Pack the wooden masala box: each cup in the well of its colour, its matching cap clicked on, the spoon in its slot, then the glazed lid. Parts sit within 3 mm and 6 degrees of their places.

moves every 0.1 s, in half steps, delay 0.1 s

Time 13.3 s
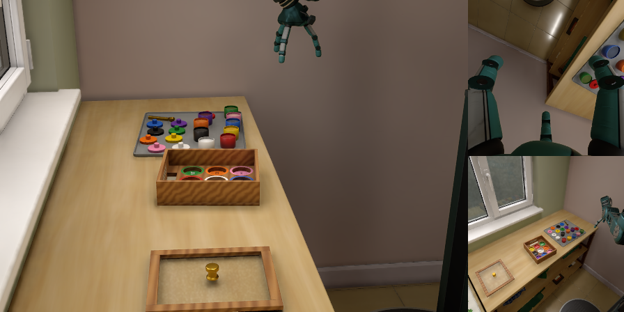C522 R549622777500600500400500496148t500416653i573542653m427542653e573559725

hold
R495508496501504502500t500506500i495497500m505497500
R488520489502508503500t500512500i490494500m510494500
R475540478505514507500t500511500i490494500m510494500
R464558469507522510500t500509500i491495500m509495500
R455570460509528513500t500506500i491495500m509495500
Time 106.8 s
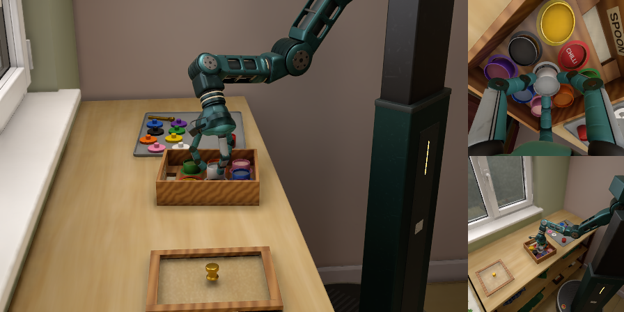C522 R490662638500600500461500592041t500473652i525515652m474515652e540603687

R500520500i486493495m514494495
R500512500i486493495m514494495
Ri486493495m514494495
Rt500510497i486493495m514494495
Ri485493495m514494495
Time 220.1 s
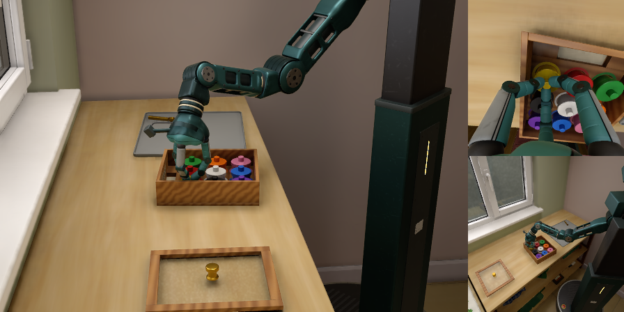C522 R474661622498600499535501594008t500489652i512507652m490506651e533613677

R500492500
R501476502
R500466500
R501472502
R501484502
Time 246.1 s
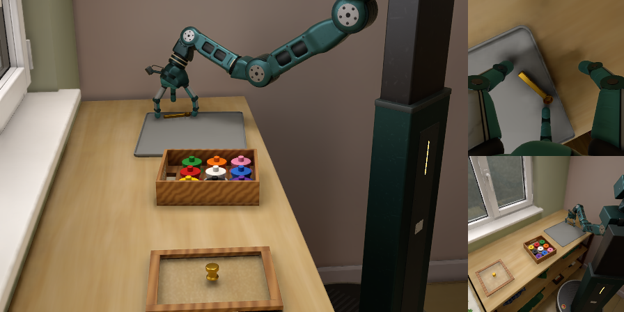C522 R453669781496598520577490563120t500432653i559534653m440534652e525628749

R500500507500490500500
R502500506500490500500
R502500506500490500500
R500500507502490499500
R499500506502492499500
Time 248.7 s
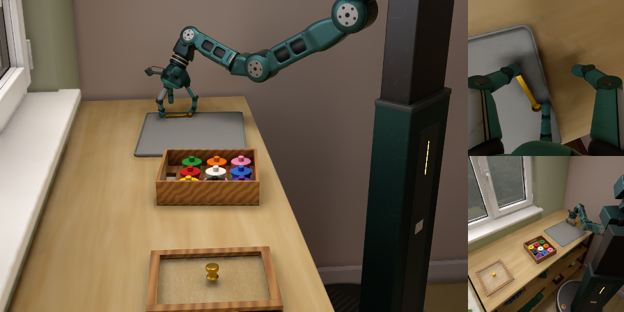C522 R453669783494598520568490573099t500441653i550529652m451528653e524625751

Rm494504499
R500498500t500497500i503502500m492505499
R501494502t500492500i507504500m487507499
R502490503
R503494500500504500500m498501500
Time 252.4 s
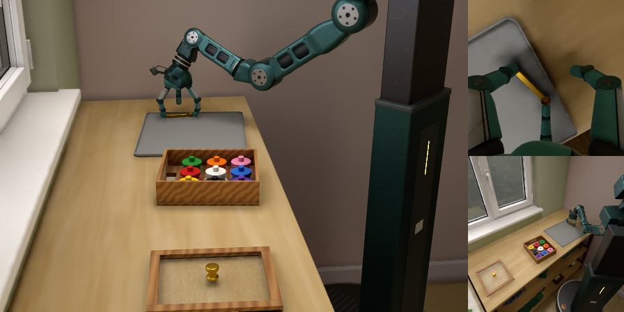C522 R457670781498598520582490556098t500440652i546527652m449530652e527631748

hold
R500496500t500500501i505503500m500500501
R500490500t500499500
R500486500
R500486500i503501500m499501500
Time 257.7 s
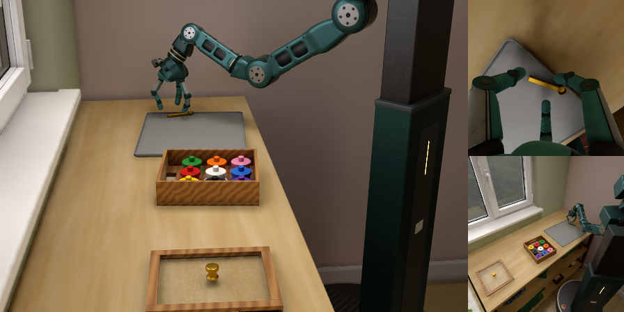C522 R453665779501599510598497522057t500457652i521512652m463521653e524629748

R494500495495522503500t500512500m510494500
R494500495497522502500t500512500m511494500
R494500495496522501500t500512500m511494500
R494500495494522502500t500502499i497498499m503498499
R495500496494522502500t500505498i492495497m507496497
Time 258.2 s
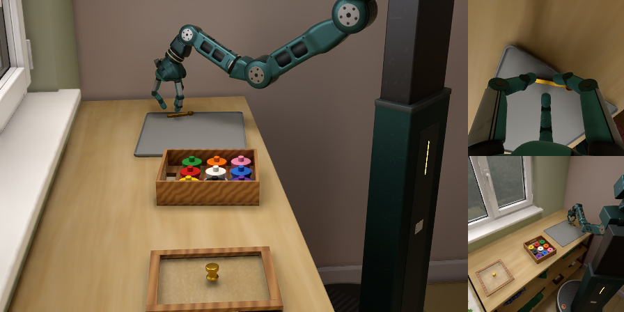C522 R451665778501600505600499501034t500474652i519511652m477513652e524629746

R494500495494522502500t500503500i501500500m503498500
R494500495496522501500t500503500i499499500m503498500
R494500495497520502500t500505499i495497498m507496498
R495500496497516502500t500501501i503501501m500500501
Rt500502499i499499499m503498499
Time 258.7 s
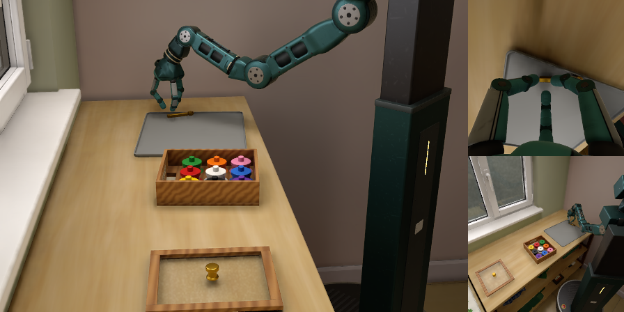C522 R450665776500600500598500483022t500479651i514508651m483510651e523629745

R500500500500504500500t500498501i505503502m497502502
Rm498501501
hold
hold
R500508500500498500500
R500518500
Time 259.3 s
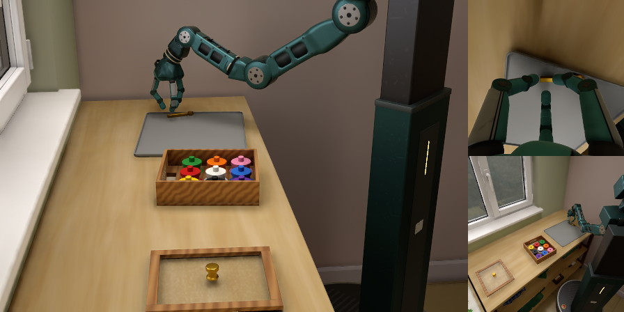C522 R450665776500600500598500481028t500477652i519511652m481511652e523629745

R500526500
R500528500500498500500t500501500i499499500m501500500
R503520500i498499499m502499499
R506510501t500505498i494496497m506496497
R507504503t500502500i499499500m501499500
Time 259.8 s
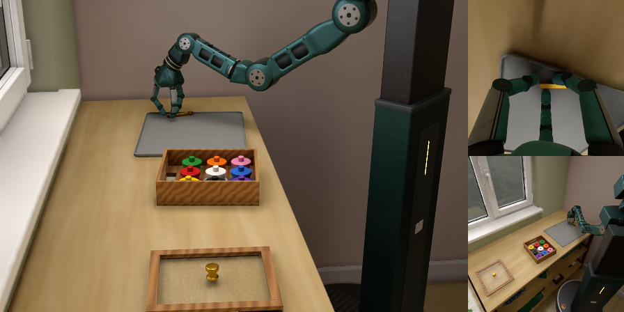C522 R450671776500600500598500482026t500478652i518510652m482511652e525631745

R507502503t500502499i497498499m502499499
Rt500505498i493496497m506496497
Rt500509496i488493494m512493494
hold
hold
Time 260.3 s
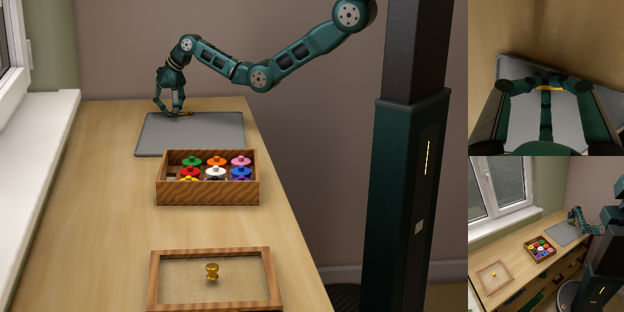C522 R451671777500600500598500482012t500486649i510506649m485508650e525632745

hold
R502502499
Rt500502500
R502496499
R500488500
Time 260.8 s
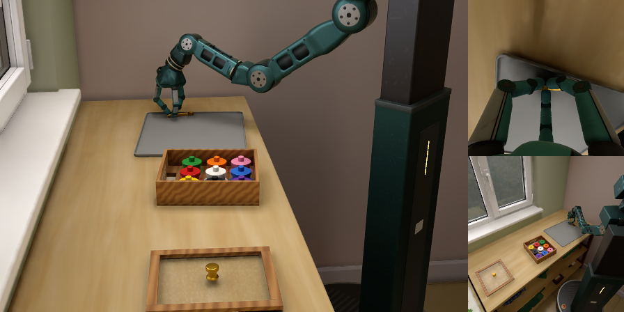C522 R451671777500600500598500483009t500488648i508505648m486508650e525632745

R500480500
R500476500
R500482500
hold
hold
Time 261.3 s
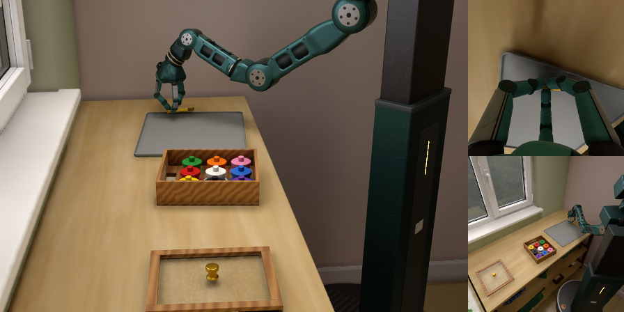C522 R451667777500600500598500483008t500489649i509505648m486508650e524630745

R500500500
hold
R501498492500498500500
R501498480501494502500
R501500463505488504500
R501500446506484505500
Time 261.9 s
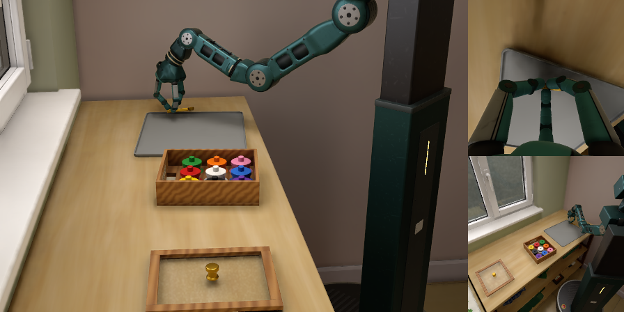C522 R451666774499600501599501485008t500489649i509505648m486508650e525633743

R502498430507480507500
R501498421509478509500
R502498416510476508500
R501498414510474508500
R501498414510474508500
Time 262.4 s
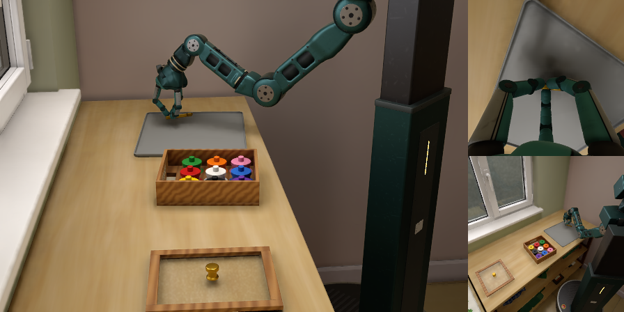C522 R452666754491599508599509506008t500489649i509505648m486508650e530642731

R503500413507476507500
R504498414509476509500
R504498414509474509500
R502498416510474508500
R501498414510476508500
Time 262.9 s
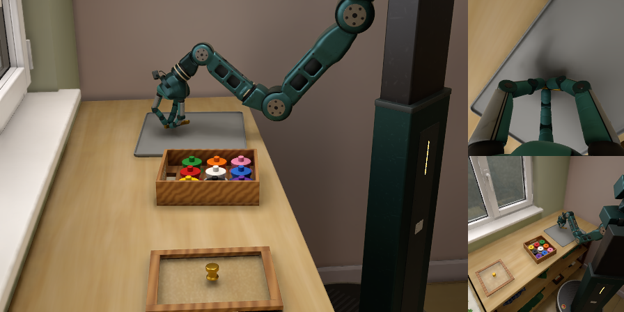C522 R452665732480597514594515530008t500489649i509505648m486508650e536648720

R501500414509476509500
R502500416509474509500
R502498423507476507500
R502498433507480507500
R501498448506484505500
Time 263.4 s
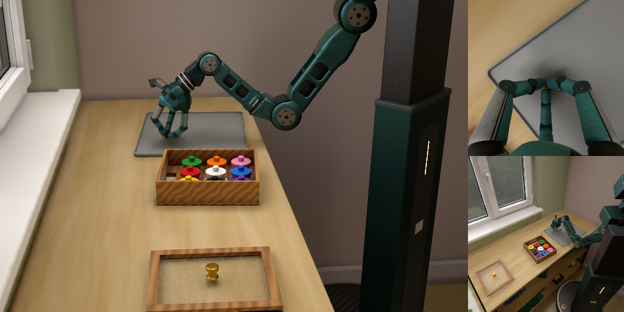C522 R453665710470594517584518551008t500489649i509505648m486508650e540651711

R501500463504488502500
R500500478501494502500
R501500492
hold
hold
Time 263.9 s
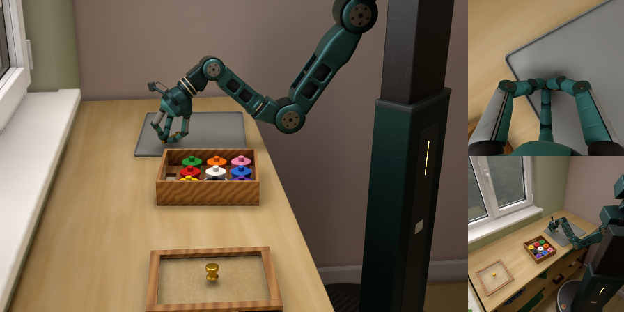C522 R453665703466593517580519557008t500489649i509505648m486508650e541651709

R499488496497498502500
R500474490495494503500
R505456482491490509500
R506444474488486511500
R507440461484484511500
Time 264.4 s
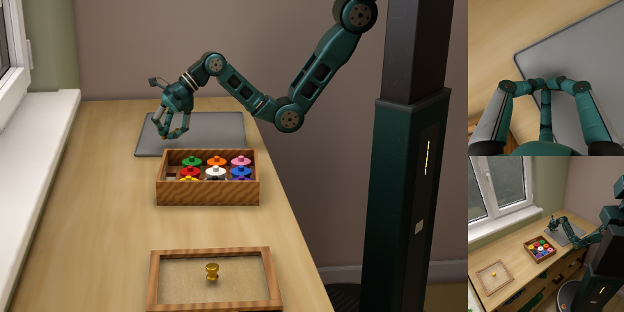C522 R453658700461592510576525560008t500489649i509505648m486508650e540651710

R508442445482482513500
R510454430483480514500
R512468419483480514500
R514482412482482513500
R515492409484484511500
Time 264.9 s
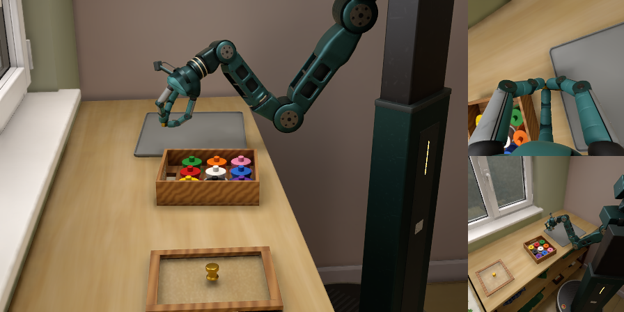C522 R456646682451586489561543567008t500489649i509505648m486508650e541651707

R514496408485484513500
R514498408485484513500
R514500408484484511500
R513500410485484510500
R513500410486484512500
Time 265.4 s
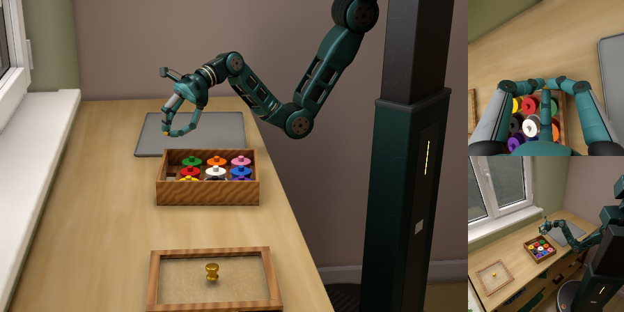C522 R459645657445578470546558567008t500489649i509505648m486508650e547654701

R513498410485484513500
R512500419485486510500
R511500429487486509500
R509500447490490507500
R505500465495494506500
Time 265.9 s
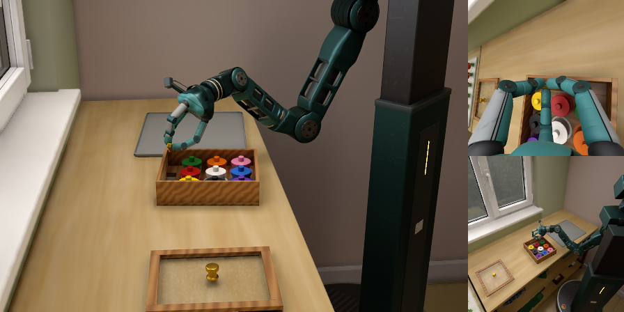C522 R462645635443568454531570565008t500489649i509505648m486508650e550655697

R502498482
R501498494498498501500
hold
hold
R500512500
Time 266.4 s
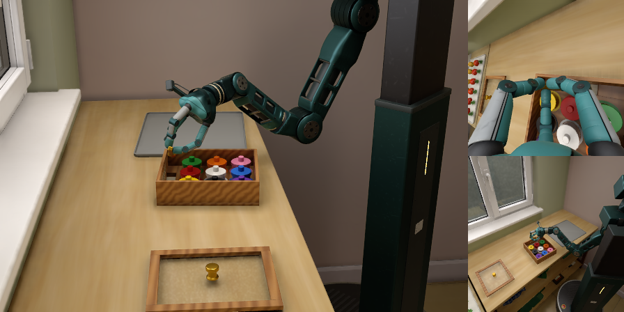C522 R463644632443566451528572564008t500489649i509505648m486508650e550655697

R499526498
R498540497
R495544496
R496542498
R496536498
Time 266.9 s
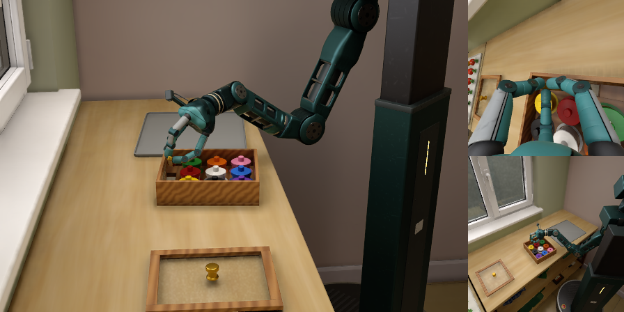C522 R462653631443566451528572564008t500489649i509505648m486508650e553656698

R499528498
R499520498
R499518498
R499516498
R500510500
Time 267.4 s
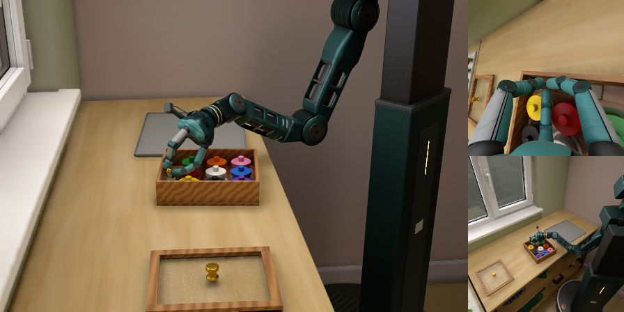C522 R462660630443566451528572564008t500489649i509505648m486508650e555657699

hold
hold
R500498500t500500499i496498498m508495496
R500496497t500496502i501501501m503498499
R503492498t500492503i507504503m498501501
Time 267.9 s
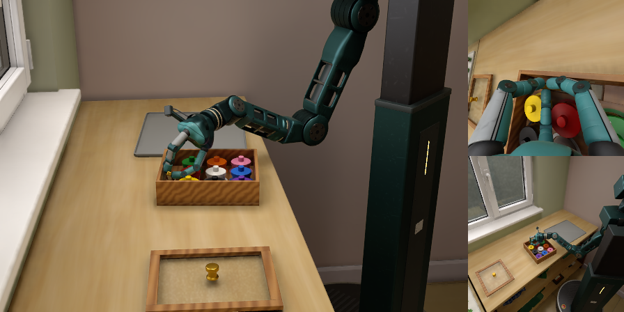C522 R462660630443566451528572564008t500489648i509505649m486508650e555657698

R503490498t500491504i509505504m496503503
R503488500i508505503m495503503
R504484502t500495501i507504501m495503501
R503470505t500492500i512507501m492505500
R502456506t500490500i511506501m491505500
